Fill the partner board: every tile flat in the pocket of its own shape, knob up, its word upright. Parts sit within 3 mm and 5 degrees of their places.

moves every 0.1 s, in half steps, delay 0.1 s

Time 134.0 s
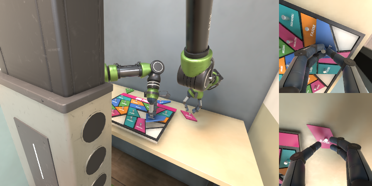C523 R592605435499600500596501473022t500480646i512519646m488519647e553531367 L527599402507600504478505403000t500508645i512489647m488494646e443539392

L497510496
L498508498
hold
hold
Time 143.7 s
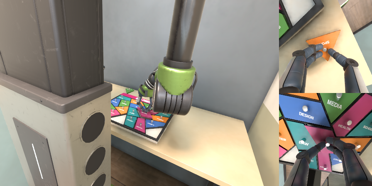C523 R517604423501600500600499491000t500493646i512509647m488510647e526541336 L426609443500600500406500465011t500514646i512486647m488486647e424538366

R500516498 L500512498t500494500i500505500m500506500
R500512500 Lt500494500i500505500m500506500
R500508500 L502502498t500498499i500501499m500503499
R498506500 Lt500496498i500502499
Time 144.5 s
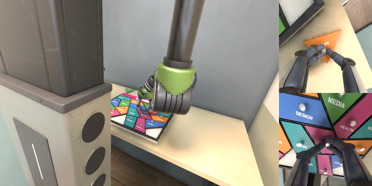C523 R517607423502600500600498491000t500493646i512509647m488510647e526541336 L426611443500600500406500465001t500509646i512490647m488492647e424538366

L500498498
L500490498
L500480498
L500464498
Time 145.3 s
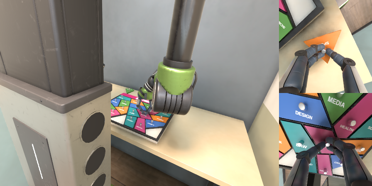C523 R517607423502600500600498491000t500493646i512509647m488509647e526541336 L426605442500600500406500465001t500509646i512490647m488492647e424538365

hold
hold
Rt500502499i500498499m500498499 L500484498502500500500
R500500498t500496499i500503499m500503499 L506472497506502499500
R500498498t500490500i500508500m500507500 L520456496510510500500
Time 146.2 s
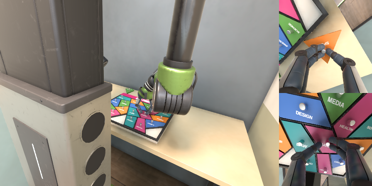C523 R517606423502600500600498491019t500482646i512518647m488518647e526541336 L433597442500600507402502478001t500509646i512490647m488492647e419536362

R518458529500524500500 L639498459498580498500
R537466564500550502500 L642502444496584499500
R557478595500576502500 L641502428496586499500
R575490622500598502500 L632502413496584499500
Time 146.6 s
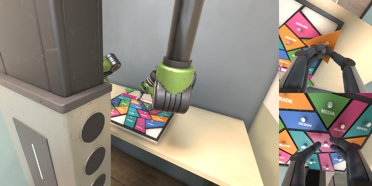C523 R521600429502600500597498475022t500480645i512519647m488519647e526541338 L455596435502600505402501521001t500509646i512490647m488491647e410536368

R584494636502608502500 L620502405496582499500
R588498646502612500500 L605504402496576499500
R590498649504612499500 L589504405496568501500
R588498648504610499500 L568510420494554503500
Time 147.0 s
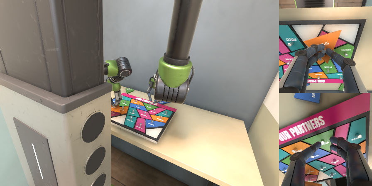C523 R534599451500600498566498425022t500480645i512519647m488519647e529539351 L474597421503600502421501561001t500509646i512490647m488491647e405537379

R584500640504604499500 L549514437493540505500
R570506617504586499500 L529518462
R552512590504564499500 L514516479
R531518555504540497500 L504514491498504500500
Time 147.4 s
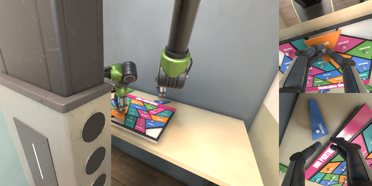C523 R547600472499600498517499402022t500480645i512519647m488519647e533534370 L482599411501600499436501577001t500509646i512490647m488491647e408538385

R516522528 L501512496
R506522509
R502520500 L500506498
R500514500
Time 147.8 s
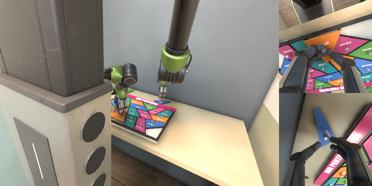C523 R550604478500600499505499400022t500480645i512519647m488519647e534531377 L482601411501600499437501577001t500509646i512490647m488491647e408538385

R500510498
hold
R500502498
hold
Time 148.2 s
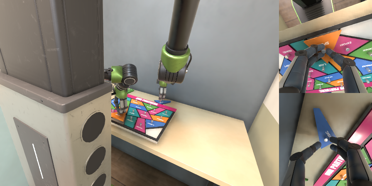C523 R550605478500600500505500400022t500480645i512519647m488519647e534531377 L482601411501600499437501577001t500509646i512490647m488491647e408538385

hold
hold
R502510500t500505500i500495500m500495500 L499506496
R504522501 L501512496498500500500
R504528501i500495500m500495500 L501518496
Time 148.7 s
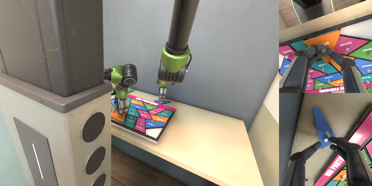C523 R550606478500600500505500400018t500482645i512517647m488517647e534531377 L482602411501600499437501577001t500509646i512490647m488491647e408538385

R504528499t500505500i500495500m500495500 L502520498
R502520498t500505500i500495500m500495500 L500518498
R502512498t500505500i500495500m500495500 L500516498
Rt500505500i500495500m500495500 L500512498
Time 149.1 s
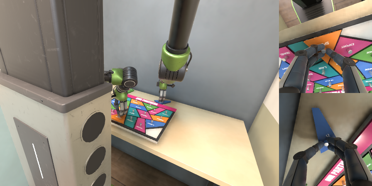C523 R551611478500600500505500400006t500488645i512511647m488512647e535529379 L483605411500600498437502577001t500509646i512490647m488491647e409538385

Rt500505500i500495500m500495500 L500510500
Rt500499500i500494500m500499500 L500506500500502498500
Rt500503499i500498499m500497499 L498504498
Rt500503498 L497504496
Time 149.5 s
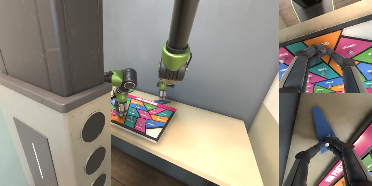C523 R551611478500600500505500400002t500490646i512507648m488509647e535529380 L483607411501600498437502578001t500509646i512490647m488491647e409538385

Rt500505498i500498498m500496498 L499502494500500500500
Rm500496499 L501502496
R500496498 L504502497
R500488498
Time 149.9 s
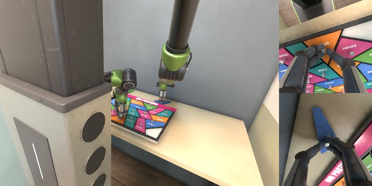C523 R551611478500600500505500400000t500491645i512508647m488508647e535529380 L483607410501600497437503578001t500509646i512490647m488492647e409538385

R500478498 L500500500
R500464498
R500456498
R500464498
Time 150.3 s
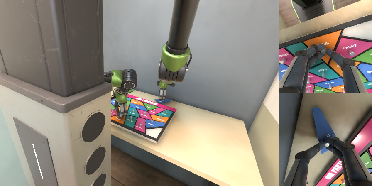C523 R551608478500600500505500400000t500491645i512508647m488508647e535530379 L483607411501600497437503578000t500508646i512490647m488492647e409538385

hold
L500502498
R500496498
hold
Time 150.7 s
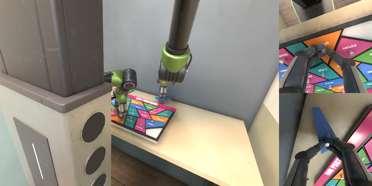C523 R551604478500600500505500400000t500491645i512508647m488508647e535530377 L483607411501600497437503578000t500508646i512490647m488492647e409538385

hold
R501486496 L500500498t500499499i500501499m500501499
R505474493500498502500 Lt500504500i500497500m500496500
R518464478500492502500 L500498498t500509500i500493500m500491500
R535462459500484500500 L500494498t500511500i500492500m500490500
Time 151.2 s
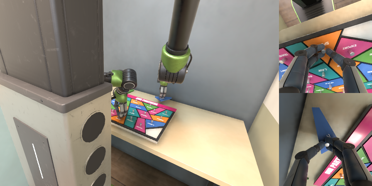C523 R551603478500600500505500400000t500491645i512508647m488508647e535531377 L483607411501600497437503578002t500509645i512489646m488491646e409538385

R558472430500472500500 L500482498t500510500i500493500m500492500
R577482405500462500500 L500470500t500505500i500496500
R592492388500456500500 L500460512500498500500i500499500
R601498382500454500500 L502458530500494500500
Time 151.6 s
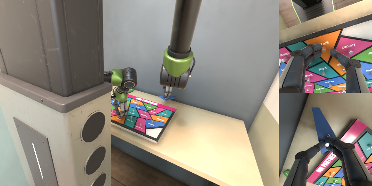C523 R559598469500600500517500402000t500491645i512508647m488508647e536534369 L483605411501600497437503578021t500520645i512481647m488482647e409538385

R603500380500454500500 L505466566500490500500
R603500380500454500500 L507478600502486502500
R603500380500456500500 L510490633502486502500
R603500380500458500500 L509496651502488502500
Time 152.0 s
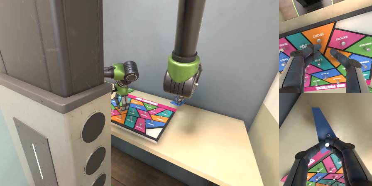C523 R575598450500600500542500409000t500491645i512508647m488508647e540537359 L483600419501600497434503575022t500520645i512481647m488481647e412539383

R601498380500460500500 L509498661
R596496386500462500500 L509498663
R579488403498470500500 L509498663504504499500
R561480427498478500500 L508498666504508501500
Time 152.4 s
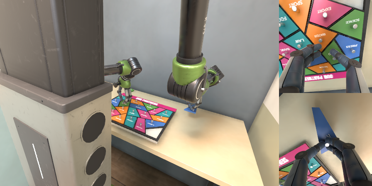C523 R592598431500600501561501421000t500491645i512508647m488508647e543537354 L485599444501600497430503571022t500520645i512481647m488481647e425540386

R536478456498486498500 L508498666504512501500
R518480478 L508498666504514501500
R506488491 L510498665504518499500
L510498665504520499500
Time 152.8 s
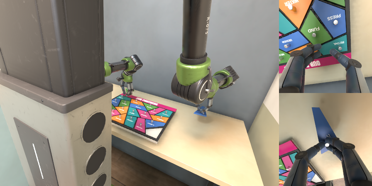C523 R600595422499600501569501428000t500491645i512508647m488508647e546537353 L487599470500600497434502575022t500520645i512481647m488481647e438540397

R500496498498500500500 L510498665504522499500
L509498663504524499500
R498498498 L509498661504524499500
L509500653504524499500
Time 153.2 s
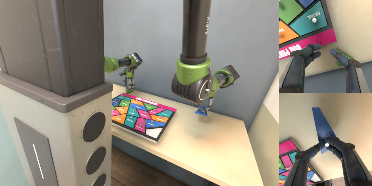C523 R600594421500600500569501428000t500491645i512508647m488508647e546537353 L489599497500600498443502582022t500520645i512481647m488481647e448535414

L509506629504522499500
L507514597504518499500
L503520558
L501522528
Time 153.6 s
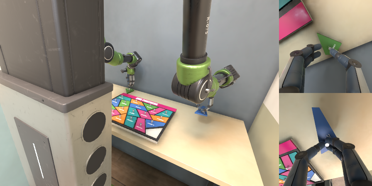C523 R600595421499600500569500428000t500491645i512508647m488508647e546537353 L490600519500600499453501588022t500520645i512481647m488481647e455526431

L500522508502502500500
L500520500
L500516498
L500510500
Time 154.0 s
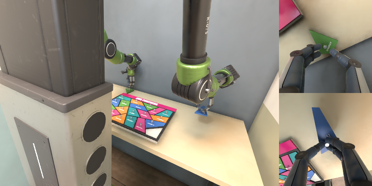C523 R600594421499600500569500428000t500491645i512508647m488508647e546537353 L490604523500600500455500589022t500520645i512481647m488481647e456523435

hold
hold
hold
hold
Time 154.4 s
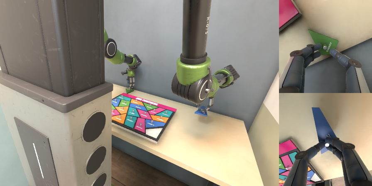C523 R600594421499600500569500428000t500491645i512508647m488508647e546537353 L490606523500600500455500589022t500520645i512481647m488481647e457523436

hold
L498510498t500496500i500504500m500504500
L498522498t500495500i500505500m500505500
L498528498i500505500m500505500
L498528498t500495500i500505500m500505500
L498520498t500495500i500505500m500505500
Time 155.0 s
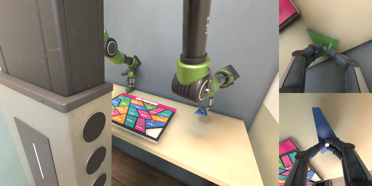C523 R600594421499600500569500428000t500491645i512508647m488508647e546537353 L490608523500600500455500589014t500516645i512485647m488485647e457522437

Lt500495500i500505500m500505500
L498504498t500495500i500505500m500505500
Lt500495500i500505500m500505500
Lt500501500i500505500m500501500
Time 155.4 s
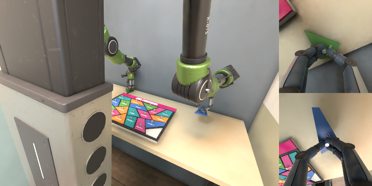C523 R600594421499600500569500428000t500491645i512508647m488508647e546537353 L490611524500600500455500589004t500511646i512491647m488490647e458520439

Lt500498499i500502499m500502499
hold
Lt500495499i500502499m500503499
hold
L498496498
L498488498i500503499
L498478498
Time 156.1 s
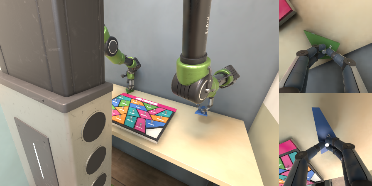C523 R600594421499600500569500428000t500491645i512508647m488508647e546537353 L490611524500600500455500589001t500510646i512492647m488491647e458520439

L498462498
L497454496
L499462496
hold
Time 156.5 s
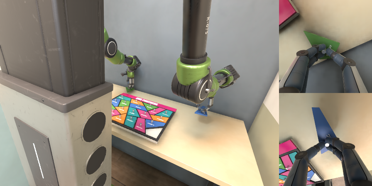C523 R600594421499600500569500428000t500491645i512508647m488508647e546537353 L490607524500600500455500589000t500509646i512492647m488491647e457522436

hold
hold
hold
L498486498
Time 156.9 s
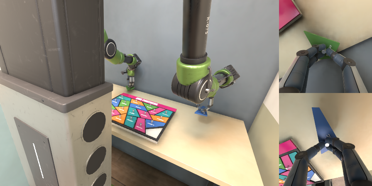C523 R600595421499600500569500428000t500491645i512508647m488508647e546537353 L490604523500600500455500589000t500509646i512492647m488491647e456523435

L500474492500496500500
L506464468500482500500
L514462438500464500500
L525470397500440500500
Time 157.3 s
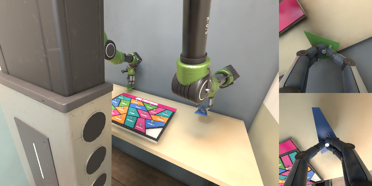C523 R600594421499600500569500428000t500491645i512508647m488508647e546537353 L491601521500600500451500587000t500509646i512492647m488491647e456524434

L535480365500420500500
L540486339503406495500
L542484327508402488500
L539472325521404469500
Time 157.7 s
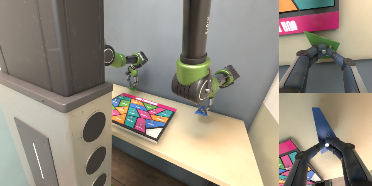C523 R600595421499600500569500428000t500491645i512508647m488508647e546537353 L497597500502600502419500559000t500509646i512492647m488491647e456529423

L537458326531408449500
L533450324530412435500
L533450322520414427500
L533460322498420429500
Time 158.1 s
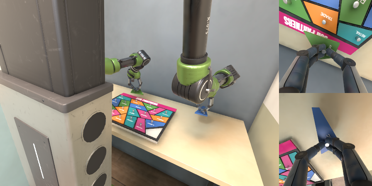C523 R600595421499600500569500428000t500491645i512508647m488508647e546537353 L504591473523595524403520514000t500509646i512492647m488491647e445538403

L537474324479424435500
L539486325461430445500
L541492325450434453500
L543498323440438465500
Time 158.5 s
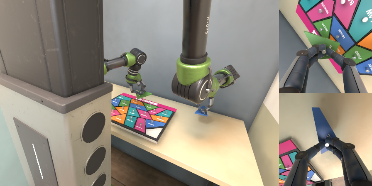C523 R600594421499600500569500428000t500491645i512508647m488508647e546537353 L511587445543585530419551471000t500509646i512492647m488491647e429541389

L543500323436440474500
L545508322433440489500
L545516324431438503500
L548528328438436526500
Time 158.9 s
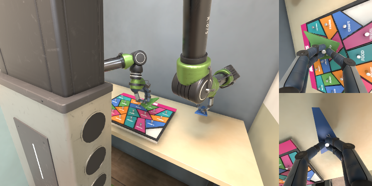C523 R600594421499600500569500428000t500491645i512508647m488508647e546537353 L518587417546587517442544431000t500509646i512492647m488491647e423540386

L547540334444434548500
L541552355461442563500
L535558385475452568500
L522548426488470551500
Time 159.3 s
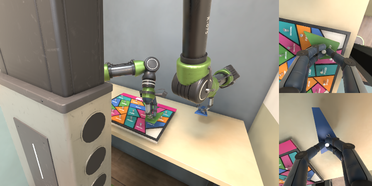C523 R600595421499600500569500428000t500491645i512508647m488508647e546537353 L525594391519598503465510407000t500509646i512492647m488491647e433540389

L510534459494484530500
L501520484
L499514494
L498510498
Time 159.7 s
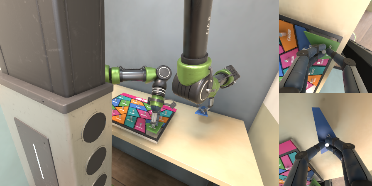C523 R600595421499600500569501428000t500491645i512508647m488508647e546537353 L527600384501600501474501404000t500509646i512492647m488491647e445539390

hold
hold
hold
L498500498
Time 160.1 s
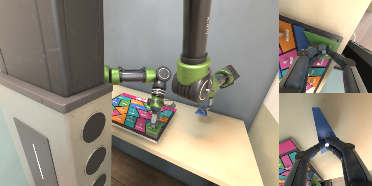C523 R600595421499600500569500428000t500491645i512508647m488508647e546537353 L527601384501600500474501404000t500509646i512492647m488491647e445539390

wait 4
L496500501
hold
hold
L498504498500500502500
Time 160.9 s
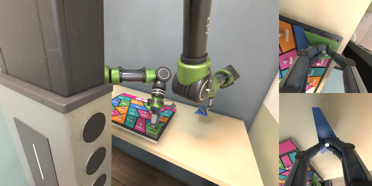C523 R600595421499600500569501428000t500491645i512508647m488508647e546537353 L527601384501600500474501404000t500509646i512492647m488491647e445539390

L500512498
L500518498502500502500
L500520498
L500516500
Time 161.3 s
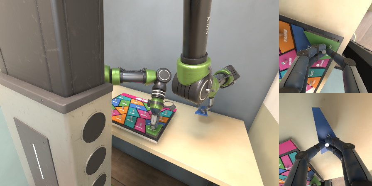C523 R600595421499600500569500428000t500491645i512508647m488508647e546537353 L527603384500600501474501404000t500509646i512492647m488491647e446539390

L500514500
L498512500
L498508500
L496506501
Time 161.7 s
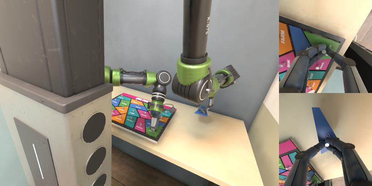C523 R600595421499600500569500428000t500491645i512508647m488508647e546537353 L527606384500600501474501404000t500509646i512492647m488491647e446539390

L496504499
L496506499
L497504496
L498504498
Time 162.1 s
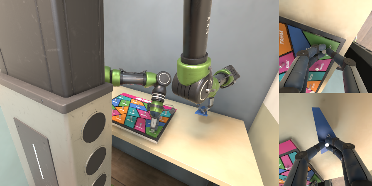C523 R600595421499600500569501428000t500491645i512508647m488508647e546537353 L527607384501600501474501404000t500509646i512493647m488492647e446539390

L500502500
hold
L498500500
hold
hold
